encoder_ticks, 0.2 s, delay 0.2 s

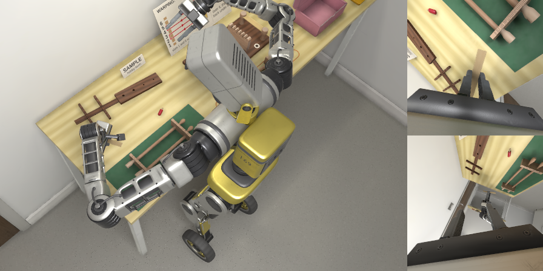R joints 72 59 -52 110 -67 65 112, 450 -123 372, 22 79 -57, -83 -16 -54, 50. L joints 47 71 -58 110 -95 68 -121, 414 283 118, 15 -31 -94, -41 85 -34, 16. Torso joints 458. Base. Camera -266 623 1557, 26 -38 -89, -74 -67 6
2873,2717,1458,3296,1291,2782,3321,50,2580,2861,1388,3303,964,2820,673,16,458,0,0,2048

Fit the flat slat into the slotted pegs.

2873,2717,1457,3296,1290,2783,3321,50,2455,3052,1354,3394,1082,2702,336,11,458,0,0,2048
